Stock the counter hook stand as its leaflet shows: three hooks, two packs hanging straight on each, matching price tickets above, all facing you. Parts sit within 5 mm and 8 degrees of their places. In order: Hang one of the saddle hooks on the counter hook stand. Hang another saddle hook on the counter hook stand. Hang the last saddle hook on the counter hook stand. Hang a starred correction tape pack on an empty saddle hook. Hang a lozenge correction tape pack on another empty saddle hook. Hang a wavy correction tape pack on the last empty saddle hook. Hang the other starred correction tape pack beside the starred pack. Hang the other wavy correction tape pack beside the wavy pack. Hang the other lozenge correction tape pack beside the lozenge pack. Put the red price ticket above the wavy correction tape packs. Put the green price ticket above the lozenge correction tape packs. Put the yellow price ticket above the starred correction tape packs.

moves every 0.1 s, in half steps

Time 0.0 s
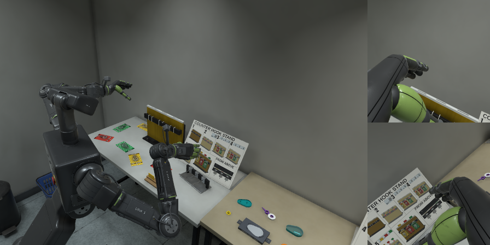C529 R511678513507547588600500491096t515488623i521606624m504606625r487607622l472604602e494709418 L425643594580551531513535407096t515512623i521394624m504394625r487393622l472396602e318644575

R498498498 L498498498
Rm500498500
Ri498500500m500481499r500489501l500498501
Ri496500500m500456485r500458494l502476507
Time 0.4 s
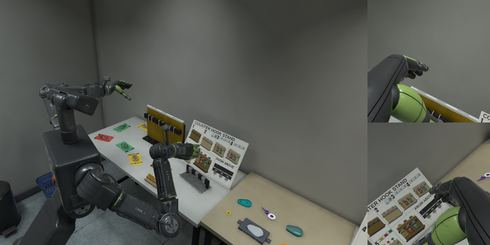C529 R511678513507548588600500491096t515488623i520606624m504595625r487600622l472603603e494709418 L425643594580551531513535407096t515512623i521394624m504394625r487393622l472396602e318644576

Ri495500500m502444462r502436467l506446496
Rm502457456r503448447l507438468
Ri498500500m502481468r502476454l504461454
Rm501495486r501496475l502487462
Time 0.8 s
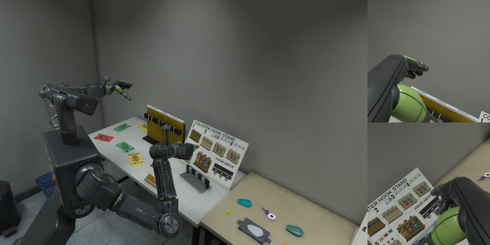C529 R511678513507548588600500491071t515488623i516604624m506544580r490540571l478538570e494709418 L425643594580551531513535407096t515512623i521394624m504394625r487393622l472396602e318644576

Rm500499494r500500493l500501483
Rm500500495
Rr500500498l501500498 B501502501
B503508505
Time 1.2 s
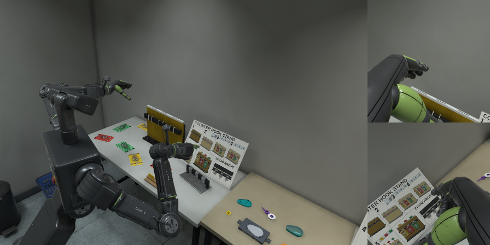C529 R510678513507547588600500492072t515488623i516605624m506544575r490540567l479539560e494709419 L424643594580551531514535407096t515512623i521394624m504394625r487393622l472396602e318644576

B506515510
B509523515
L497502508 B512531520
B515538524
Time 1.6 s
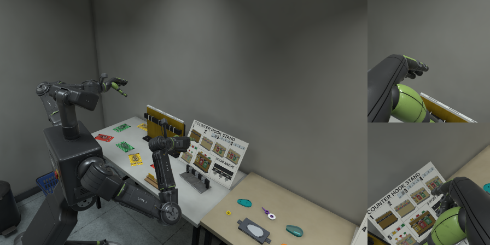C529 R505678531503547588600500497072t515488623i516605624m506544574r490540566l479539560e493709434 L415643608578551535519535408096t515512623i521394624m504394625r487393622l472396602e310644583

B517543527
R500498500 B518548531
B519553535
B521557537
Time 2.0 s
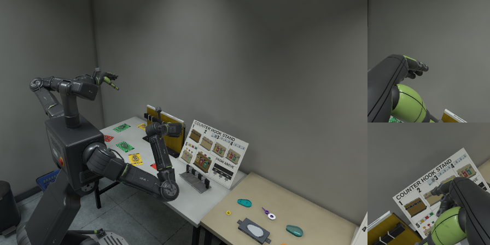C529 R491678566494547588600500507072t515488623i516605624m506544574r490540566l479539560e490709465 L394643633575551543528535410096t515512623i521394624m504394625r487393622l472396602e293644597

B522560538
B523562540
B523563541
B523564540
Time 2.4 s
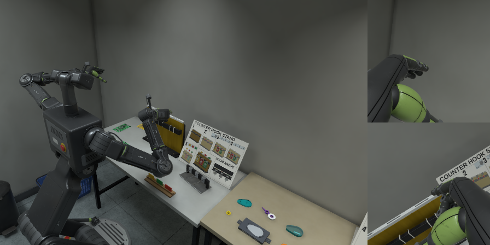C529 R469678607483548586598500519072t515488623i516605624m506544574r490540566l479539560e481709506 L364643661569551551538534414096t515512623i521394624m504394625r487393622l472396602e270644612

B524564540
B523560539
B521557538
B520554535
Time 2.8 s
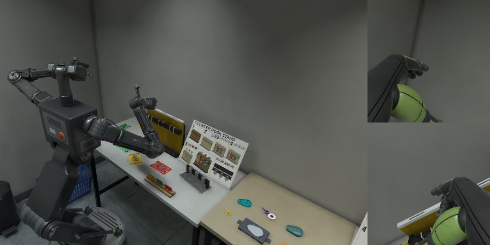C529 R443678643473548584595500531072t515488623i516605624m506544574r490540566l479539560e467709545 L332643685562551559548534419096t515512623i521394624m504394625r487393622l472396602e244644625

B519550532
B517545529
B515540525
B513533521
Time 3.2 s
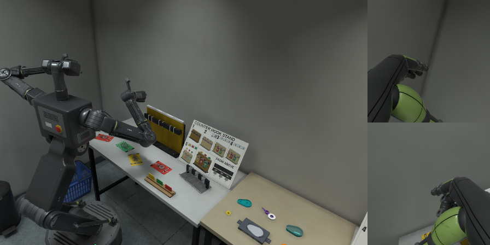C529 R422678667466548581592500539072t515488623i516605624m506544574r490540566l479539560e453709573 L308643699557551564555534424096t515512623i521394624m504394625r487393622l472396602e224644632

B510525516
B507518512
B504510507
hold
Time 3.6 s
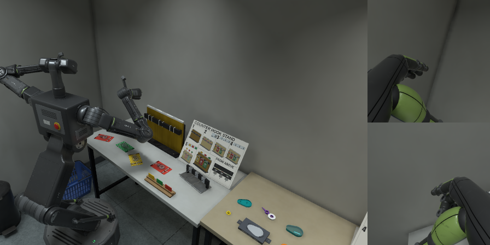C529 R414678675463548580591500542072t515488623i516605624m506544574r490540566l479539560e447709584 L299643704555551566557534426096t515512623i521394624m504394625r487393622l472396602e216643635

hold
hold
hold
hold
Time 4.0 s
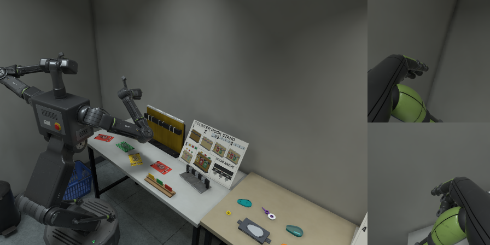C529 R415678675463547580591500542072t515488623i516605624m506544574r490540566l479539560e446709585 L300643703555551566557535426096t515512623i521394624m504394625r487393622l472396602e216644635

R515506482493506505500t500508501i499493501
R538514461486514512500t500512501i499489501
R558524441480518513500t500514501i500488501
R570530431476520515500t500511497i500487493
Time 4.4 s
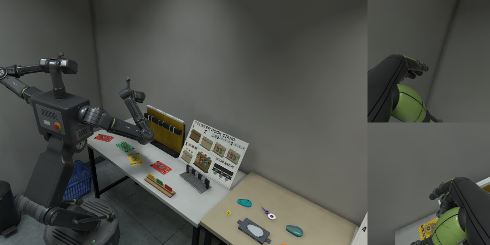C529 R424683666468554578594512531053t515501624i515593625m506544574r490540566l479539560e449708579 L300643704555551566557534426096t515512623i521394624m504394625r487393622l472396602e216644635

R577534426474522515500t500511491i500487487e527486433
R579536426472522512500t501513483i501487483e526482425
R579538426472520510500i501490488e529464409
R579538426475520509500t501510490i501497494e526456401 L500498498
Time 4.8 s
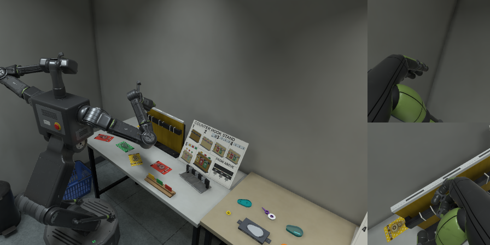C529 R442692649474566570596526511030t517515609i516576608m506544574r490540566l479539560e455703562 L300643703555551566557535426096t515512623i521394624m504394625r487393622l472396602e216644635

R579538426475520507500t500504496i501497499e517462407
R579540426475518507500t500504499i501497500
R578540428475518507500i500497500
R578540428475518507500t500508499i501492498m500500497r500501498l500500498
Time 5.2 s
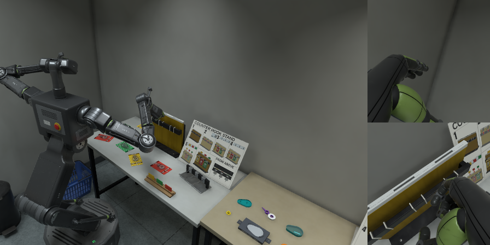C529 R460701632479577561595532492024t516520607i517573607m506544574r490540566l479539560e457696542 L300643703555551566557535426096t515512623i521394624m504394625r487393622l472396602e216644635

R578540428475518505500t500501500i500498500m500500499r500501500l500500499
R578540428475518503500t500506498i501493498m500500498r500501498l500501498
R577540426477518503500t500497500i499503501m500500502r500500501l500500501
R577540426477518503500
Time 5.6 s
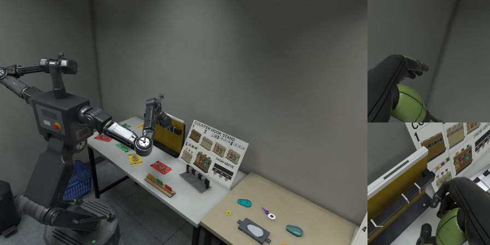C529 R478711615484586549591532474018t516523606i517569607m506544573r490540565l479539559e454693530 L300643703555551566557535426096t515512623i521394624m504394625r487393622l472396602e216644635

R577540426475518503500t500497501
R575540425475518503500
R575540425478518501500
R575542423478518501500
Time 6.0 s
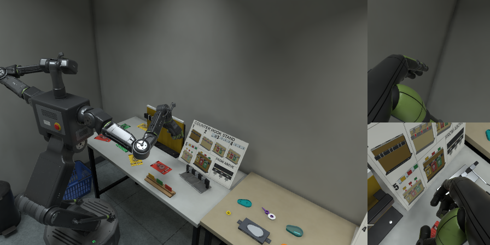C529 R495721598487593535586528457022t516521606i517572607m506544574r490540566l479539560e452695526 L300643703555551566557535426096t515512623i521394624m504394625r487393622l472396602e216644635

R573542423478518499500
R573542421478518499500e498490488
R571540421478518499500
R569540421478518497500
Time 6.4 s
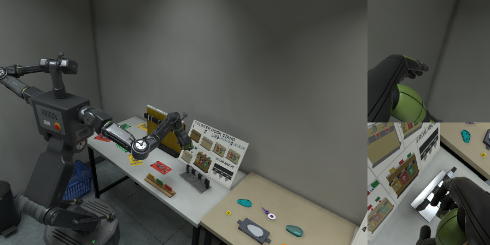C529 R511730579490597521579520442022t516521606i517572607m506544574r490540566l479539560e451694524 L300642703555551566557535426096t515512623i521394624m504394625r487393622l472396602e216644635

R569544421478518497500
R567546420478518497500
R563546424479518493500e509484507
R556546429481518491500e505498511
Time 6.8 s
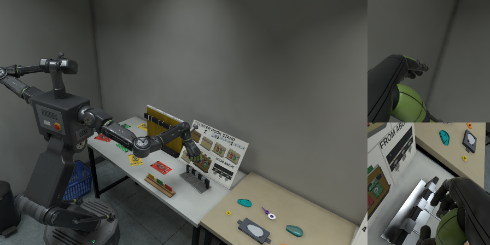C529 R526741561494600506571508430022t516521606i517572607m506544574r490540566l479539560e452691524 L300643703555551566557535426096t515512623i521394624m504394625r487393622l472396602e216644635

R540544447485516490500
R520540468489512490500
R508524487
R500506498499502496500
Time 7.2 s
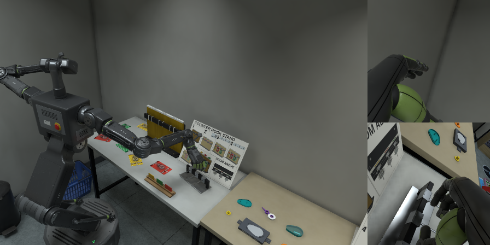C529 R530748554499600500566501425022t516521606i517572607m506544574r490540566l479539560e453693527 L300643703555551566557535426096t515512623i521394624m504394625r487393622l472396602e216644635

hold
hold
hold
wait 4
R498500502
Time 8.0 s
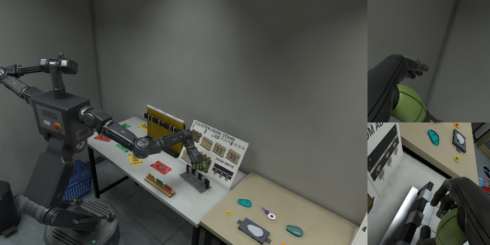C529 R530748554500600500565500424022t516521606i517572607m506544574r490540566l479539560e453693526 L300643703555551566557535426096t515512623i521394624m504394625r487393622l472396602e216644635

R497504504
R500508502
R500508502
R500508502
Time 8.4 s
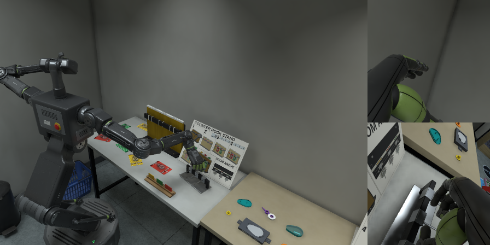C529 R530750555500600500566500424022t516521606i517572607m506544574r490540566l479539560e452694527 L300643703555551566557535426096t515512623i521394624m504394625r487393622l472396602e216644635

R500508500500502500500
R498508500
R498508502
R498510502
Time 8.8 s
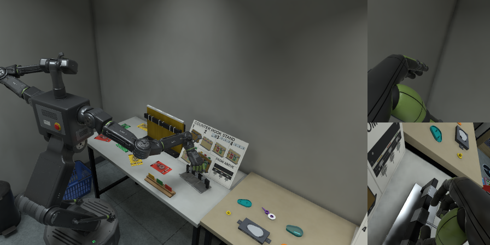C529 R530752555500600500565500424022t516521606i517572607m506544574r490540566l479539560e452696528 L300643703555551566557535426096t515512623i521394624m504394625r487393622l472396602e216644635

R500510502
R500508500
R498508500
R498508500
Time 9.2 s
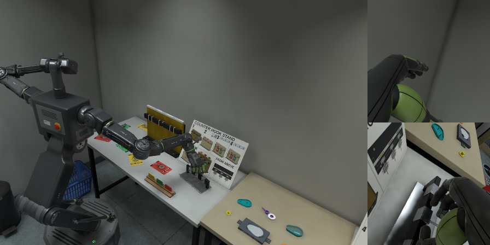C529 R530755555500600500565500424022t516521606i517572607m506544574r490540566l479539560e452697529 L300643703555551566557535426096t515512623i521394624m504394625r487393622l472396602e216644635

R498508500
R500508500
R500510502
R498496502
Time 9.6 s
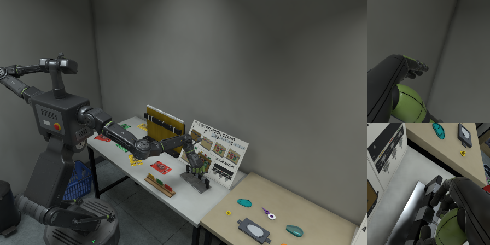C529 R530756555500600500565500424021t516522606i517572607m506544574r490540566l479539560e452698529 L300643703555551566557535426096t515512623i521394624m504394625r487393622l472396602e216644635

R498496500i500501501
hold
hold
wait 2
Rt501505500i500495500
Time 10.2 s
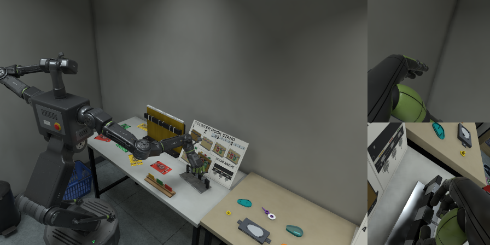C529 R530756555500600500565500424022t516521606i517573607m506544574r490540566l479539560e452698529 L300643703555551566557535426096t515512623i521394624m504394625r487393622l472396602e216644635

hold
hold
Ri500495500
Rt500501500i501495500
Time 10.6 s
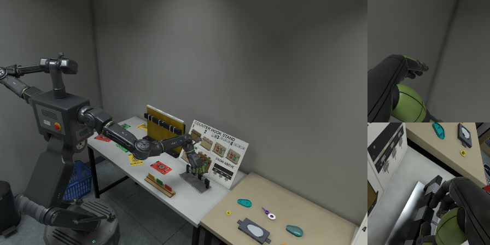C529 R530756555500600500565500424014t517526606i517568607m506544574r490540566l479539560e452698529 L300643703555551566557535426096t515512623i521394624m504394625r487393622l472396602e216644635

Rt500501500
Rt500503500i500495500
Rt500503500i500495500
Rt500500499i500499500
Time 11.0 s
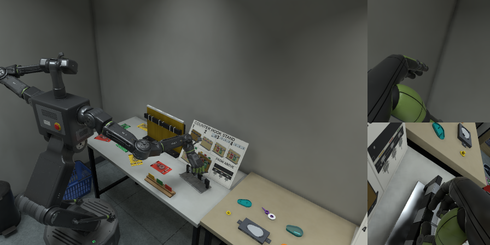C529 R531756555500600500565500424012t517527607i518564608m506544574r490540566l479539560e452698529 L300643703555551566557535426096t515512623i521394624m504394625r487393622l472396602e216644635

R498502502t500503498i500497498m500500499r500500499l500500499
R498504502t500505497i501495497m500500497r500500497l501500497
R498504500t500506498i501494497
R498506500m500500497r500500497
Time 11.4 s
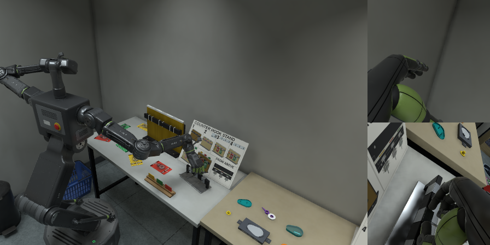C529 R530756555500600500565500424011t517528606i518565608m506544572r490540564l479539557e452698529 L300643703555551566557535426096t515512623i521394624m504394625r487393622l472396602e216644635

Rm500500497r500500497l501500497
Rm500500497
hold
Rm500500497r500500497l500500498
hold
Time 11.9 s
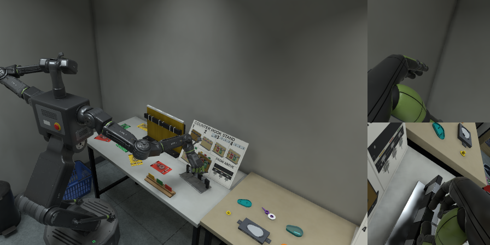C529 R530756555500600500565500424011t517528606i518565607m506544568r490540560l479539554e452698529 L300643703555551566557535426096t515512623i521394624m504394625r487393622l472396602e216644635

hold
R500490500m500500497r500501498l500501498
R498480500
R498470500498502500500
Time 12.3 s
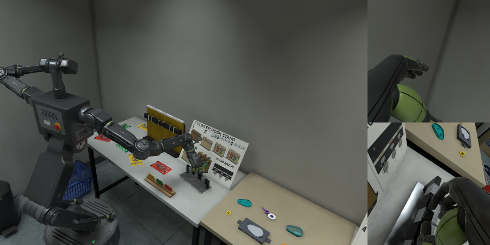C529 R530754555500600500565500424011t517528607i518564608m506544565r491541557l479540552e452697528 L300643703555551566557535426096t515512623i521394624m504394625r487393622l472396602e216644635

R498466502m500501498r499501499l500501499
R500464502500500500500
R498464502
R490458503500502498500r500502499l500501500
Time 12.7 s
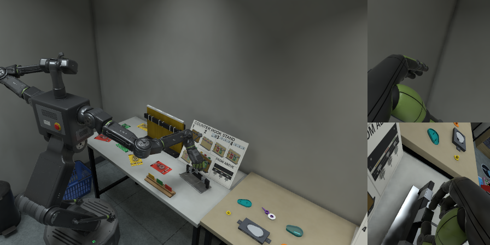C529 R530747555500600500564500424012t517528607i518564608m506545563r490541557l478541551e453694528 L300643703555551566557535426096t515512623i521394624m504394625r487393622l472396602e216644635

R477448507500504498500
R455438520500506498500
R435430531500506498500
R422430542502504498500
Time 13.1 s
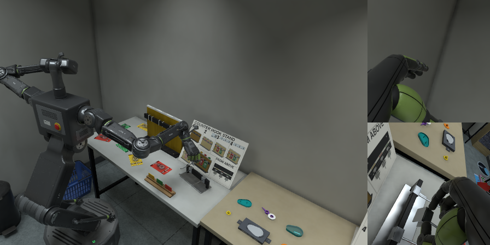C529 R522735559502600500561499421012t517528607i518564607m506545563r490543556l478542551e452692524 L300642703555551566557535426096t515512623i521394624m504394625r487393622l472396602e216644635

R416436551e501480490
R415442559500500500500e513444494
R416446567e522420505
R419452576500498502500e527406524
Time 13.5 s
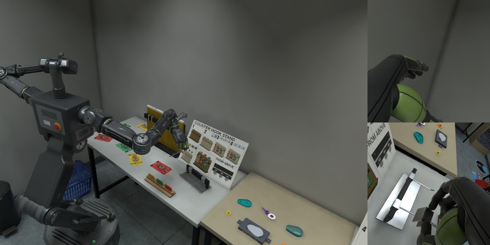C529 R504722572504600501561498421012t517528607i518564608m506545563r490543556l478542551e454682523 L300642703555551566557535426096t515512623i521394624m504394625r487393622l472396602e216643635

R422458582500496502500e527386540
R428460585e522362560
R431462588502496502500e510352578
R435466594502496502500e499366597
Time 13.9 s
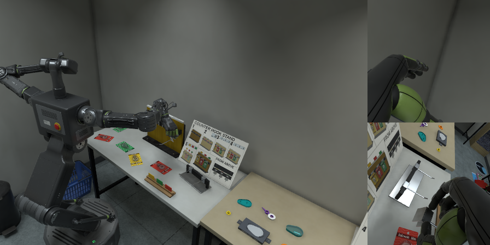C529 R488713590505600501563498423012t517528607i518564608m506545563r490543556l478542551e458653536 L300642703555551566557535426096t515512623i521394624m504394625r487393622l472396602e216643635

R439470595499496504500
R442472601499494504500
R447474604502492502500
R451476604502492502500
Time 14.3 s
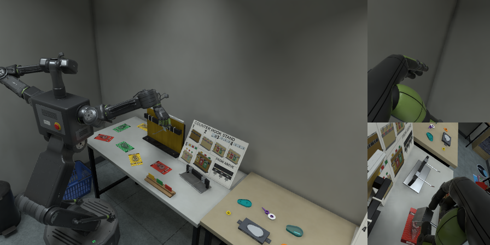C529 R476707612504600501567498426012t517528607i518564608m506545563r490543556l478542551e455636559 L300643703555551566557535426096t515512623i521394624m504394625r487393622l472396602e216643635

R453480605501492504500
R456486603501490504500
R461494596502488502500
R472506573500488502500e485514563
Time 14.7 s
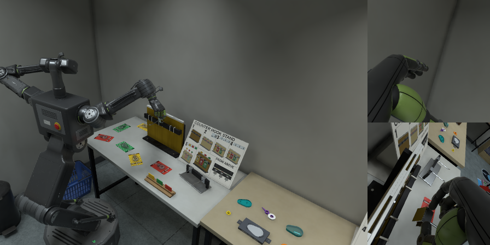C529 R466704635502600501572499431012t517528607i518564608m506545563r490543556l478542551e449631581 L300643703555551566557535426096t515512623i521394624m504394625r487393622l472396602e216643635

R482514546499488504500
R493510519502492502500
hold
R501498496
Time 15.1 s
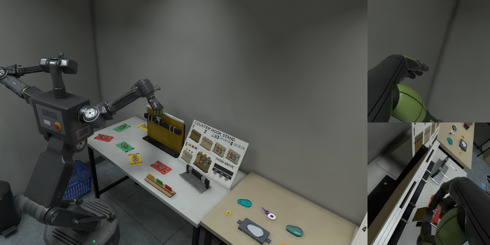C529 R463706642501600500576500435012t517528607i518564608m506545563r490543556l478542551e448633587 L300643703555551566557535426096t515512623i521394624m504394625r487393622l472396602e216644635

hold
hold
hold
R503498496
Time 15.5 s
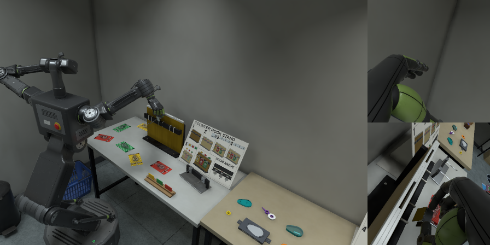C529 R463706642501600501576500435012t517528607i518564608m506545563r490543556l478542551e448633587 L300643703555551566557534426096t515512623i521394624m504394625r487393622l472396602e216644635

R503498494
hold
hold
hold
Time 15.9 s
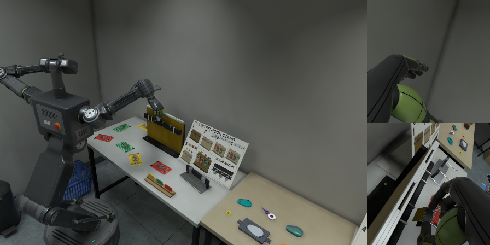C529 R464706641501600501576500435012t517528607i518564608m506545563r490543556l478542551e448633586 L300643703555551566557535426096t515512623i521394624m504394625r487393622l472396602e216644635

R502498500498500502500
R506498503495500505500
R509498505493498507500
R509498505491498507500
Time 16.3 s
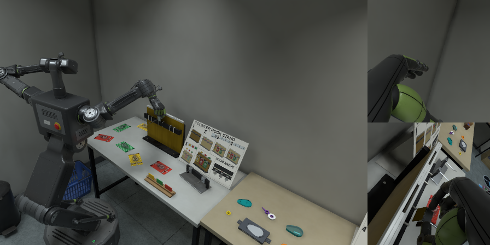C529 R465706642497600497576500435012t517528607i518564608m506545563r490543556l478542551e448634588 L300643703555551566557535426096t515512623i521394624m504394625r487393622l472396602e216644635

R510498503493500505500
R506504503495500503500
R504508501
R504508501
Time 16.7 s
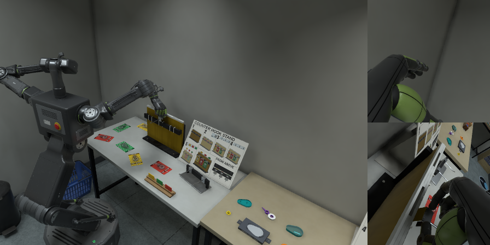C529 R467708643495600493576500435012t517528607i518564608m506545563r490543556l478542551e447636591 L300643703555551566557535426096t515512623i521394624m504394625r487393622l472396602e216644635

R504508501
R504508501
R504508501498500502500
R502508500
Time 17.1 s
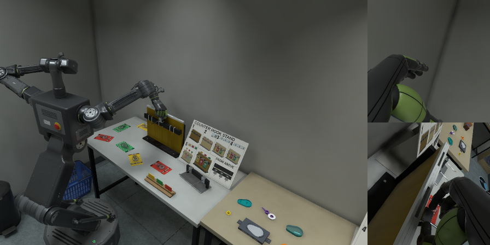C529 R467710644494600492576500435012t517528607i518564608m506545563r490543556l478542551e447637592 L300643703555551566557535426096t515512623i521394624m504394625r487393622l472396602e216644635

R502508502
R504508503
R504508501
R502508500500500502500
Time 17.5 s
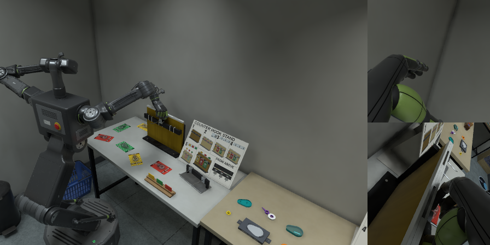C529 R468712645494599492576500435012t517528607i518564608m506545563r490543556l478542551e447638593 L300643703555551566557535426096t515512623i521394624m504394625r487393622l472396602e216644635

R502508500
R500508498
R501510496
R501510496
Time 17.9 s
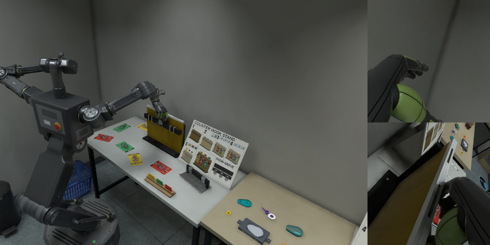C529 R468715645493599492576500436012t517528607i518564608m506545563r490543556l478542551e447639594 L300643703555551566557535426096t515512623i521394624m504394625r487393622l472396602e216644635

R500510498
R500510498
R500508498t499506496i501494498
R500498498
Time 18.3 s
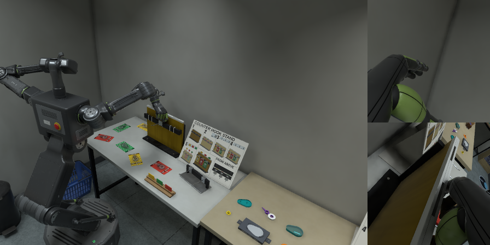C529 R468716645493599492576500436012t517528607i518565607m506545563r490543556l478542551e447640594 L300643703555551566557535426096t515512623i521394624m504394625r487393622l472396602e216644635

hold
hold
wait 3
Rt500504498i501494498
Rt500502499i500498499
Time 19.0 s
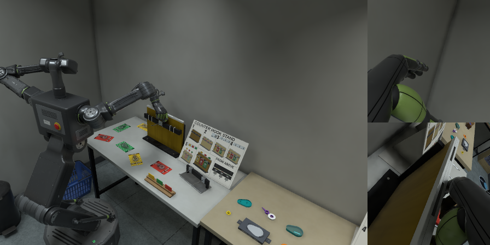C529 R468716645493599492576500436012t517528606i517565608m506545563r490543556l478542551e447640594 L300643703555551566557534426096t515512623i521394624m504394625r487393622l472396602e216644635

Rt500499500i500501500
Rt500497500i500503500
Rt499495500i499505500
Rt500494500i499508500m500499504r500498503l500499503
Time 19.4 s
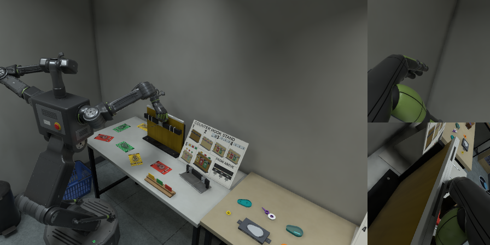C529 R468716645493599492576500436015t516526606i517567608m506545563r490543556l478542551e447640594 L300643703555551566557535426096t515512623i521394624m504394625r487393622l472396602e216644635

Rt500496500i499507500m500499506r500497504
Ri499506500r500499505l501498506
Ri500502500m500500506r500499503l500500503
R499484496i500499500m500500506l500500503
